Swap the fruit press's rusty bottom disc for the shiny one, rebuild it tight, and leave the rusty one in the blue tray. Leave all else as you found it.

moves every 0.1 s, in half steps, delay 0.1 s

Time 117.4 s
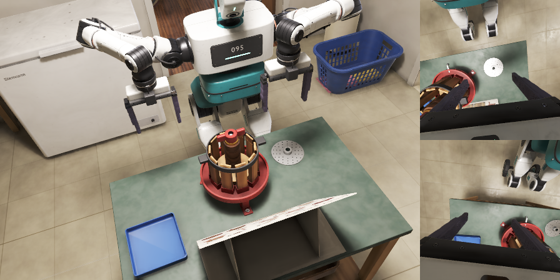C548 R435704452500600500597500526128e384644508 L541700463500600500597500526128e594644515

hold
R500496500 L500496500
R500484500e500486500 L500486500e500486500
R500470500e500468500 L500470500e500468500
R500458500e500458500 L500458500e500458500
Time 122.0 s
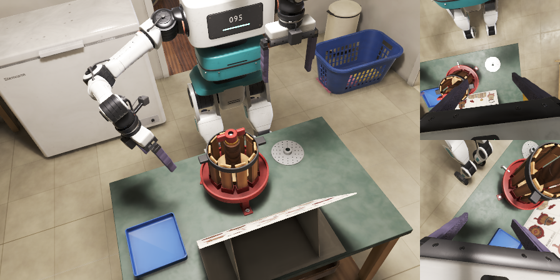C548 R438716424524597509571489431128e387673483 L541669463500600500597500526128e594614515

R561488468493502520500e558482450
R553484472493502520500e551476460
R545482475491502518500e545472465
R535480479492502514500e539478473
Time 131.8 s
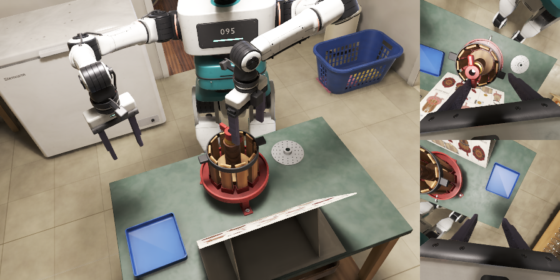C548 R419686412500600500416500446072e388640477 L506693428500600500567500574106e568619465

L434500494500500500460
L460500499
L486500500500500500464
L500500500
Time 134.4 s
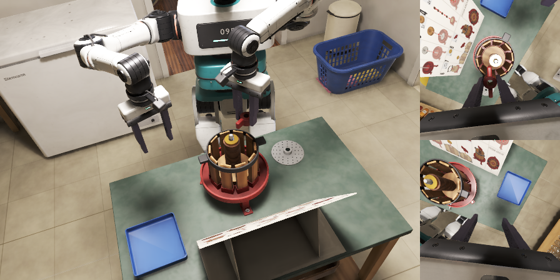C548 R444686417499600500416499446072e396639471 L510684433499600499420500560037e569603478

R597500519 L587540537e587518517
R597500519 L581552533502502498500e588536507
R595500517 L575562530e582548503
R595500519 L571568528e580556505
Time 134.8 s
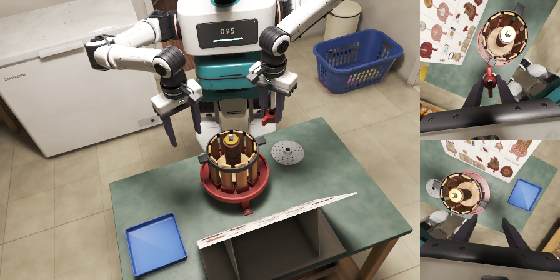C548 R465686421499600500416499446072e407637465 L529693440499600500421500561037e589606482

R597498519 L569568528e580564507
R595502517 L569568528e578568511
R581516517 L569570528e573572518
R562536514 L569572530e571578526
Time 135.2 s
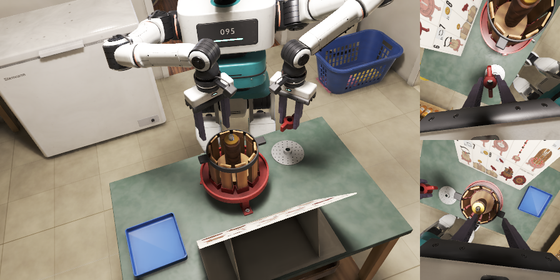C548 R486686425499600500416499446072e422635461 L545708446500600500421500561037e606620484

R534558505 L569570530e567578534
R510574500 L569568528e561578540
R500586500 L567570528e556578548
R498592500 L567570528e550572556
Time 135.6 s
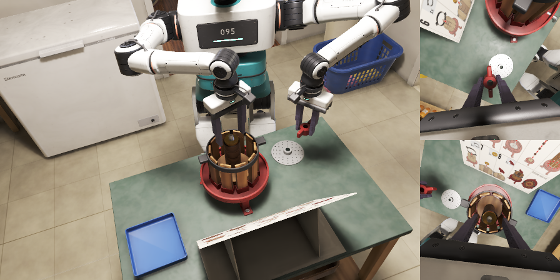C548 R495698426499600500416499446072e428640458 L560724453500600500421500561037e621637491

R498592500 L569570528e542564561
R500584500 L569570528e536554565
R500566500 L563572526e526548557
R500544500500500500469 L553574524e519536545
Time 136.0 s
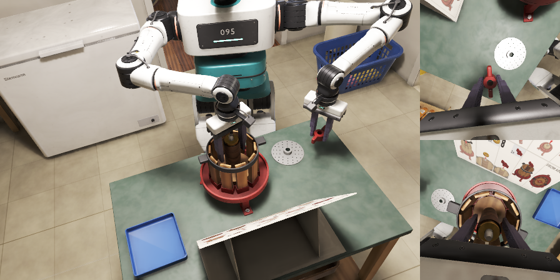C548 R495718427500600500416500446072e426650457 L575740459500600500421500561037e631652504

R500524500 L536568515e509524520
L516556507
R498500500 L504540502
L500528500500500500525
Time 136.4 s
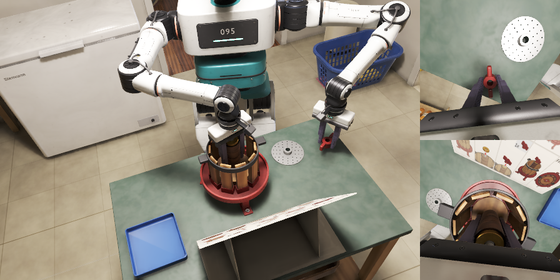C548 R495724427500600500416500446050e426653457 L583755462500600500421500561037e633658509

L500514500
hold
hold
hold
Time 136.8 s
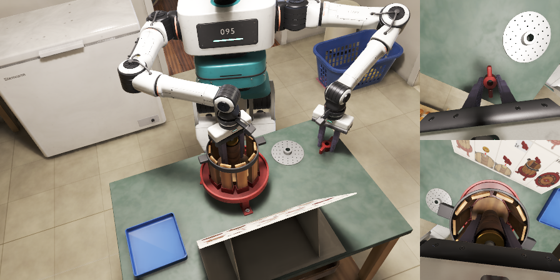C548 R495724427500600500416500446050e426653457 L583759462500600500421500561045e633658508

hold
R498496500
R498474500
R498444500
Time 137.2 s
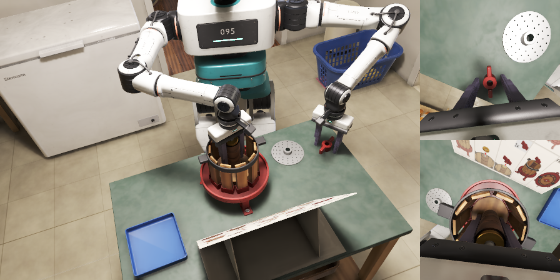C548 R495723427500600500416500446050e426653457 L583759462500600500421500561062e633658508

R498414498
R498396498 L500494500
R498388500 L500474500
R498390500 L498450500498502500500
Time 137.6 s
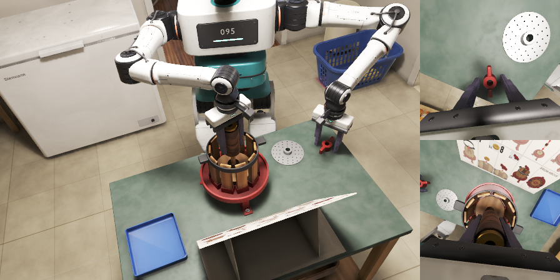C548 R495705427500600500416500446050e427645458 L583758462500600500421500561062e633658508

R498406500 L494432498496514502500
R498428500 L486424496494528506496
R498458500 L474424491494534508500
L462426489494536508500
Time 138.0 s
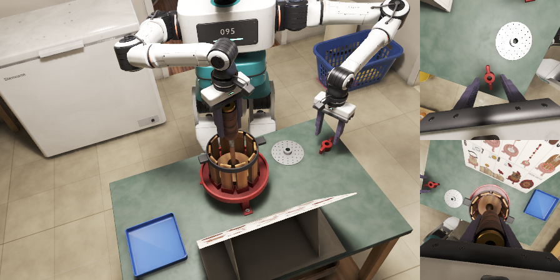C548 R495687426500600500416500446050e429636459 L581743461497600496430500572062e634657514

R502498500 L454428486494536508500
L452430486496536510500
R500498500 L450430486496536510500
L450432486496534510500
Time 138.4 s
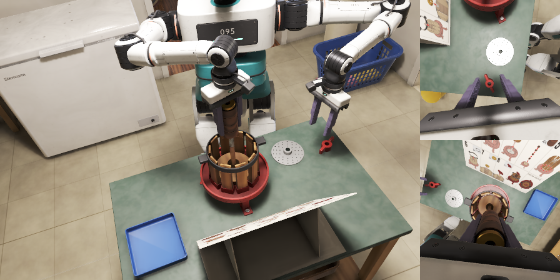C548 R495686427500600500416500446050e429635460 L571727459489599494452500588058e634654514

L456438489496530510500
L464448491498526508500
L478470495500516506500
hold
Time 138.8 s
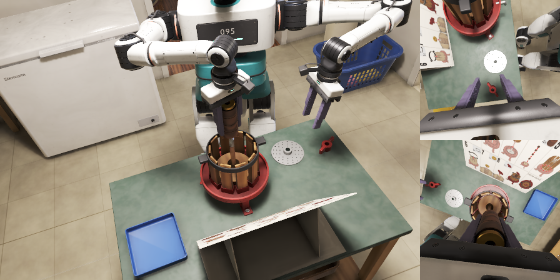C548 R495686426500600500416500446050e429635460 L562715456482598494472500596058e633651509

L500500500
hold
R496498500 L496500498
R476498497500504500500 L480492491e491486478
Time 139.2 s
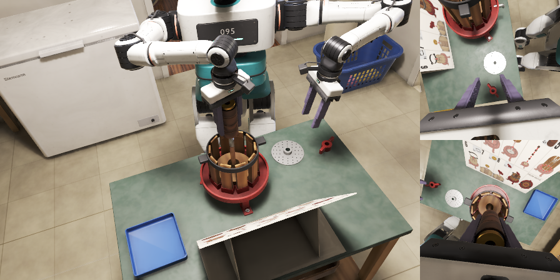C548 R495686426500600500416500446050e429635460 L562714456481598495473500596058e632650508

R452500494500508498500 L461484483500502500500e481472457
R424504491500512498500 L439474472498504500500
R408510491500514500500 L425468466498506502500
R402520491500514502500 L419466463500506502500
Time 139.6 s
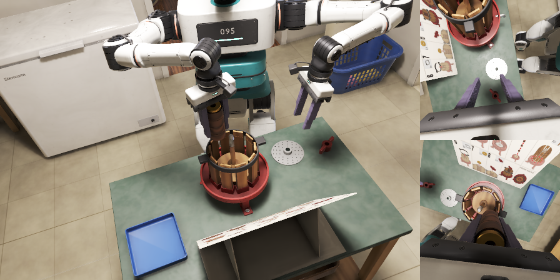C548 R482687425501600500412500452050e420636461 L552710452481598495475500597058e628645500

R404530491502516502500e425514526 L415466463500504502500
R410544491502516500500 L415464461500504502500
R418556493500516500500 L415464461498506502500e434464438
R428568494500516500500 L415466461498506504500e432464446
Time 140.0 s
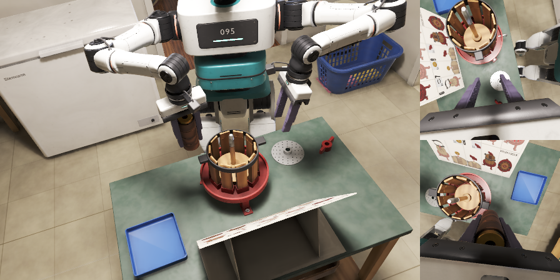C548 R462695423500600500407501463050e404640466 L534702444480598496478500598058e616638483

R436576494500516502500 L417466461498504504500e430472450
R446584494500516502500 L417464461500504502500
R454588494500516500500 L417464463500506502500
R456590495500514500500 L415466463498506502500
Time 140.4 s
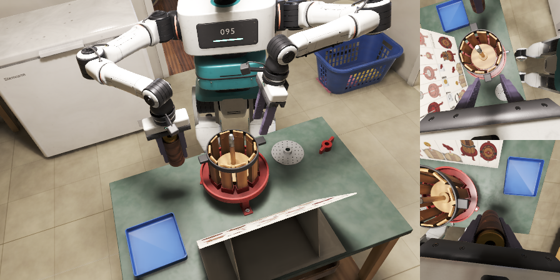C548 R449713422500600501403500474050e393648471 L515695435478598497482499598058e600632471

R458592497498514500500 L417470463498506504500
R458590497498514500500 L429488468
R458590497500514500500 L443512474498504502500
R462590495500516500500 L466550485498504502500
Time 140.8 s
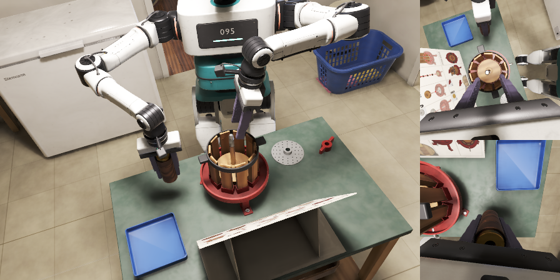C548 R440733421500600500401500485050e388657474 L499691428477597497486500599058e583630464

R468590497500514500500 L490582494e498532488
R480576497498510500500 L502602498e508538490
R492558498498508500500 L502606500
R498540500 L500608502
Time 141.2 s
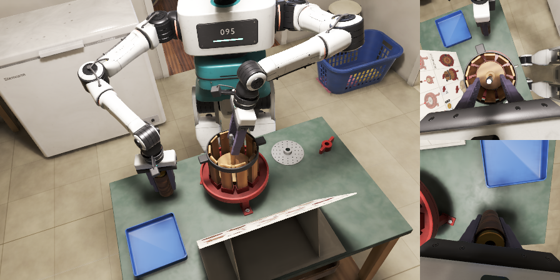C548 R434751421500600500400500494050e386665476 L496709426476597497488500599058e580636460

R500526500500502500522 L500602500
R500512500 L502582500
L500558500
L500530500
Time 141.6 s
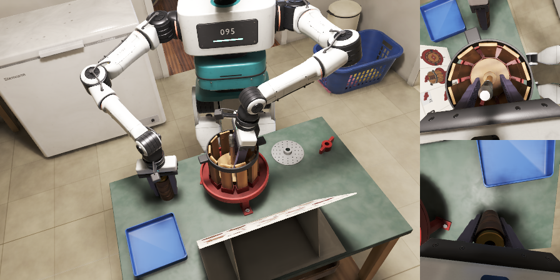C548 R434756420500600500400500496072e387668476 L496730427476597497488500599058e579648458

hold
hold
L500498500500500500471
hold
hold
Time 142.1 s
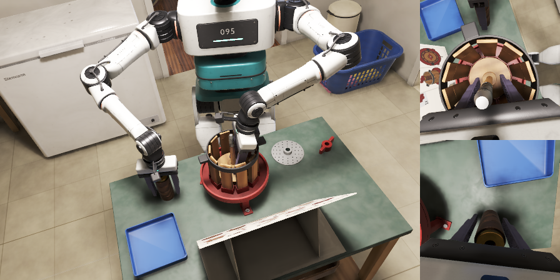C548 R434756421500600500400500496072e387668476 L496731427476597497488500599058e579648458

hold
hold
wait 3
L500476500
R500496500 L500452500
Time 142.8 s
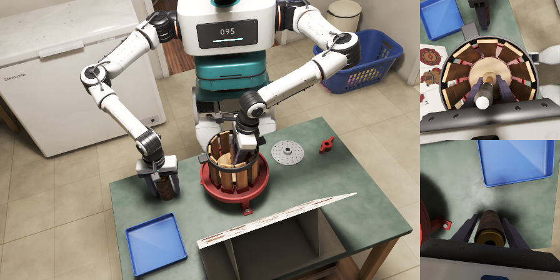C548 R434756421500600500400500496072e387668476 L496731427476597497488500599039e579648458

R500474500e496484502 L500426500
R500448500e492470504 L500412502
R500422502 L500402500
R502404500 L500402500
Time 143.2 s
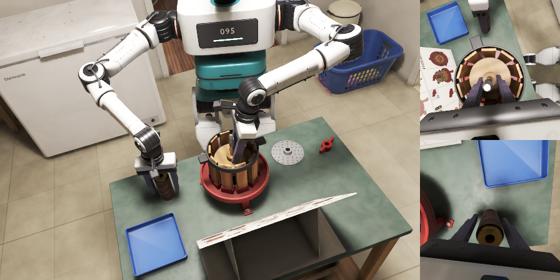C548 R434751420500600500400500496072e386665476 L496717427476597497488500599039e580641459

R502394500500500500500 L500402500
R504394502498500500476 L500404500
R522400503496500500500 L498408500e490456514
R544408505494500500500 L504416502e493460516
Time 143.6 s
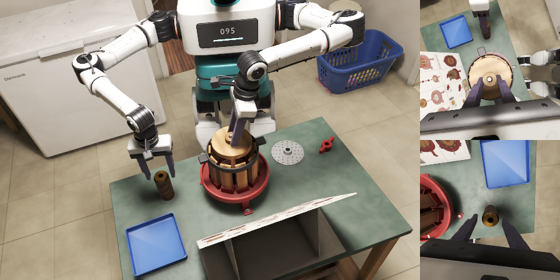C548 R434729421500600499400500496072e384656478 L496695427476597497487500599039e580633461

R566420508494500502500e527460481 L528432501500502500500e515474517
R578430511494500500500e535460475 L558452500500504500500e541488519
R584434511494500500500 L584478501500506500500e565502524
R584434511492500500500 L598502501500508500500e577516529
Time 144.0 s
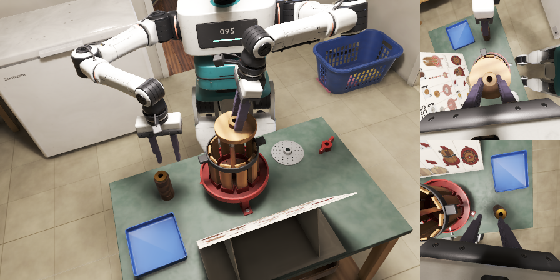C548 R447711422500600494400500496048e389648474 L502681427476597497489500599039e583626465

R586434513492500500500 L602522501502508500500e579524531
R584434513494500500500 L600536501502506500500
R586438511494500500500 L594548501500506500500
R590446511492500498500 L588558501500506498500
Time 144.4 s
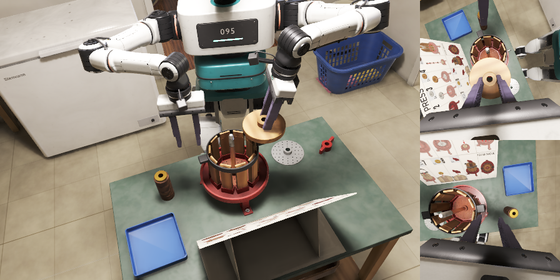C548 R465696425500599488400499496048e400640468 L524684427475597499494500600039e600631472

R596460513492500498500 L586562501500506498500
R598478513492498500500 L584562501500506500500
R588506513492498500500 L584562501500506500500
R572534510494500498500 L582564501500506500500
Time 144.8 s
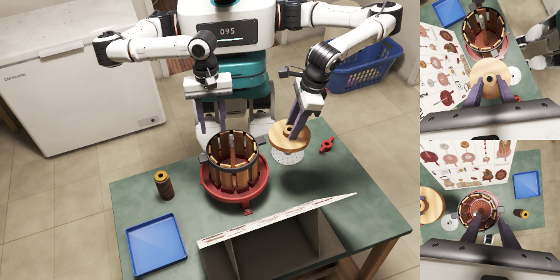C548 R486687427500598483400500496048e415633463 L543698427475597499499500600039e613640479

R538562505496500498500 L578568501500506500500e535528535
R512582500 L576572501502506500500
R500592500 L570576500500506498500
R500598500 L560584502500508498500
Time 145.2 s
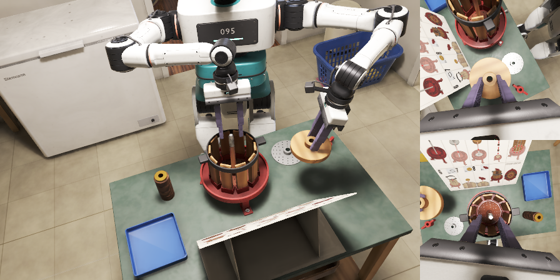C548 R495699429501598479400500495048e422638460 L560713427475597501504500600039e621648487

R500600500 L550590502500508500500
R498600500 L540594499500506500500
R498598500 L528598501500506500500
R500592500e508540494 L518596501500506500500e498524492
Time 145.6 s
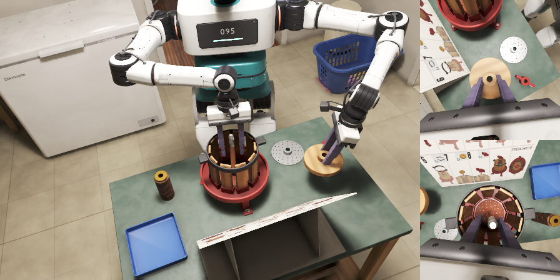C548 R495721429501598479400500495048e421649458 L571732427475597502509500600039e624655490

R500572500 L510582500498506500500
R500550500500500500473 L504564500
R500526500 L502544502
L500528500500500500519
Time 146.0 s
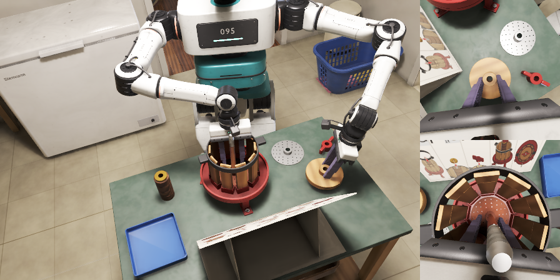C548 R495737429501598480400500495048e422656457 L574751427476597503513500599039e623661488

L500514500
hold
hold
L498494500
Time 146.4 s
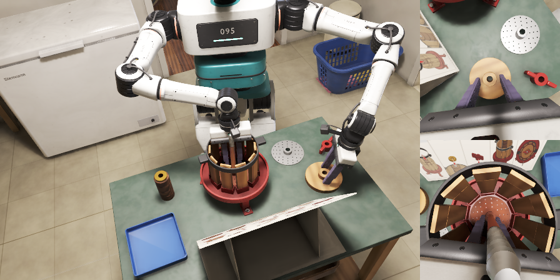C548 R495738429501598480400500495031e422657457 L574755427476597503513500599058e622662488

L498474502
L494452508500500498490
L473456535
L450474564500500498500
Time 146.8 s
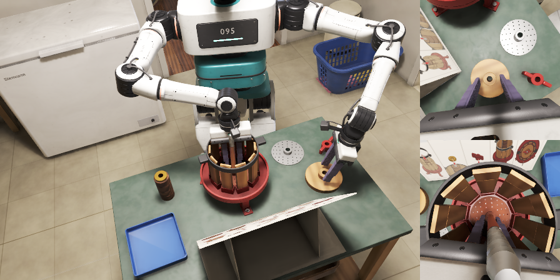C548 R495738429501598480400500495031e422657457 L574749428476597503513500599058e623660489

L437492580500500496500
L435498584
L435500584e504496506
L437500580502500498500
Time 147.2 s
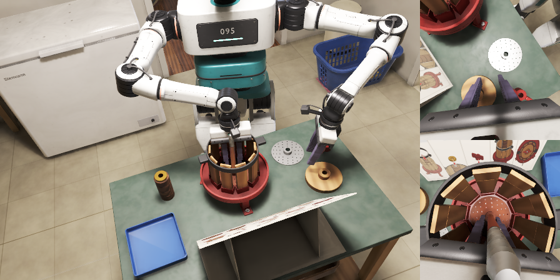C548 R495738429501598480400500495031e422657457 L561746444479598502513501599048e626659494

L448500564
L464500547
L483500525
L494500508
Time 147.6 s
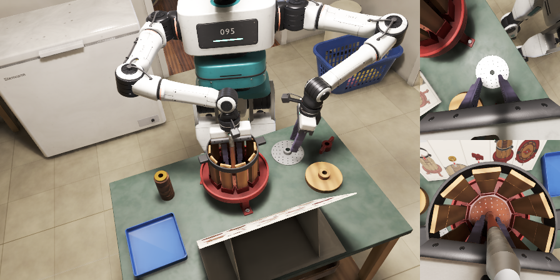C548 R495738429501598480400500495031e422657457 L550746458480598502513500599048e626659493

hold
hold
R500474500 L498524502
R500444500 L496548504
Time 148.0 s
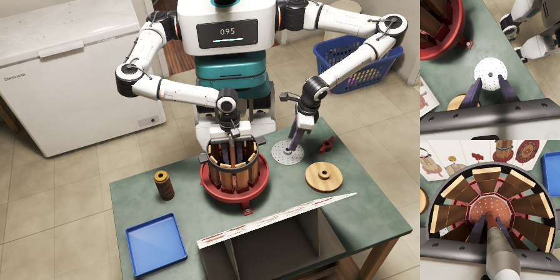C548 R495738429501598480400500495031e422657457 L549746459479598503513500599048e626659493

R500416500 L498554504
R500398500 L498544502498500500473
R500390500 L500526502
R500390500
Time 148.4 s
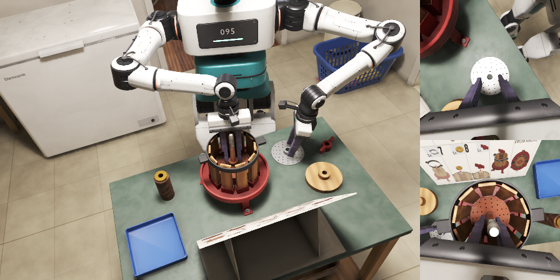C548 R495722429501598480400500495031e421649458 L549756460479598503513500599048e624663491

R500392500 L500500500
R500392500
R502398500
R498406496
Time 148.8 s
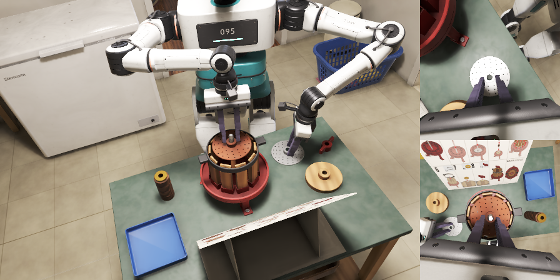C548 R495699429501598480400500495031e422638460 L549757460479598503513500599032e624663491

R479426483
R457450467
R436476450
R426498440 L500496500
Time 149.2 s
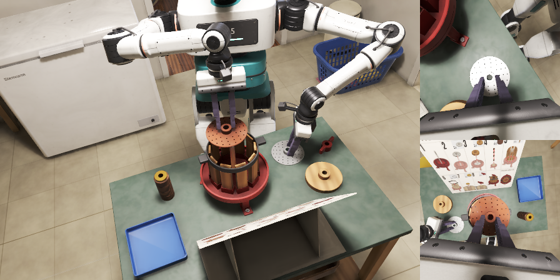C548 R491683425501598480400500495031e420631463 L549757460479598503513500599032e624663490

R422516437e454514510 L500474500
R424528439 L498448500
R430542446 L498420498e510464510
R436556450 L500400500
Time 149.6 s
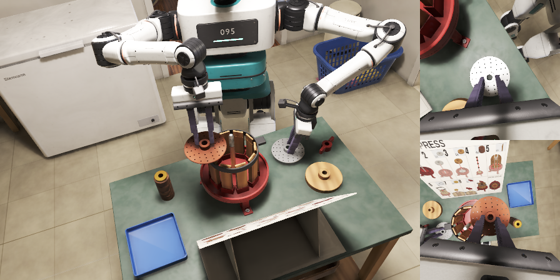C548 R474686412501598480400500495031e411635464 L549752460480598502513500599032e625661492

R440564452 L500392500
R441568456 L500394500
R443570456 L494396498
R443570456 L488396492
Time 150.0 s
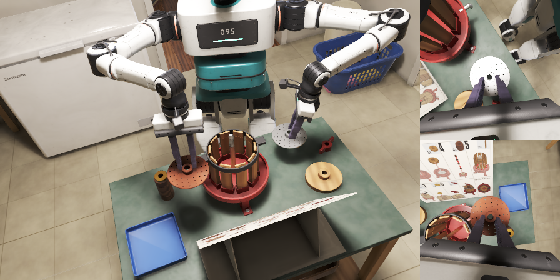C548 R461700401501598480400500495031e405643465 L549730460480598502513500599032e627654495

R445568456 L476400485e481458477
R443568456 L465404477e473456465
R443568456 L453412468e460454453
R443568456 L443420464e452458446
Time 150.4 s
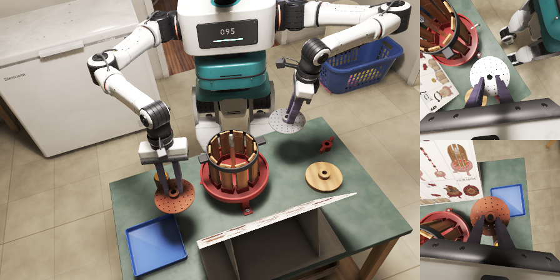C548 R449716392501598480400500495031e402651465 L544709457480598503513500599032e623645491

R445568456 L435430458e442458444
R445568456 L429440454e434460444
R445566456 L424452449e428466444
R449562458 L418460447e422472445
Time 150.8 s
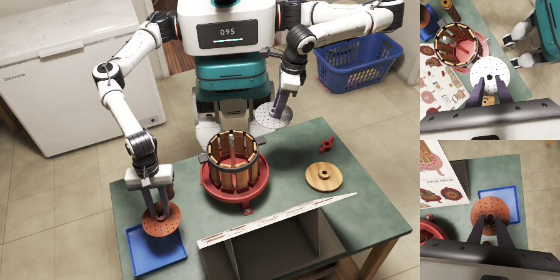C548 R436732382501598480400500495031e404660464 L530694448480598503513500599032e611636479

R461550469 L416474447e418478449
R473534477 L416484445e413486453
R488512488 L416492445e413492459
R498500496 L420496447e415496465
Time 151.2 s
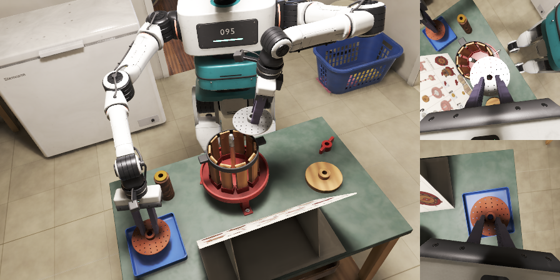C548 R427744375501598480400500495031e411666461 L512688436480598503513499599032e592631467

L437498458e431500476
L457498471e452502484
L480498485e478502493
L494498496e494500498
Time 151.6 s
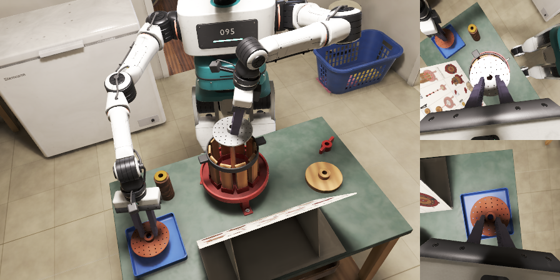C548 R426744374501598480400500495031e411667461 L498687427480598503513500599032e576631461

Le502500500
hold
hold
R500496500498500500500
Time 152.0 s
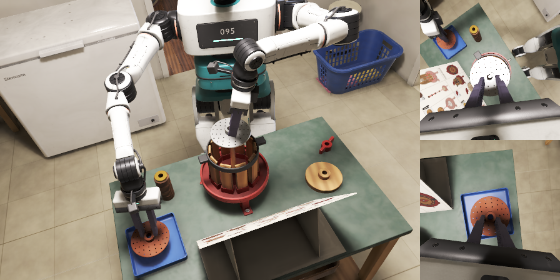C548 R426744374501598480400500495031e411666461 L497688426480598502513500599032e576631461

L502496502
hold
hold
hold
R506514502 L502510500
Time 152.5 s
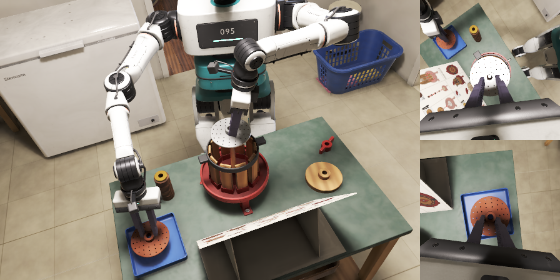C548 R426744374501598479400500495031e411666461 L497688426480598502513500599032e576631461

R510532504 L502526500
R508542502 L500536500
R502538500 L500542502
R500532502 L500560502
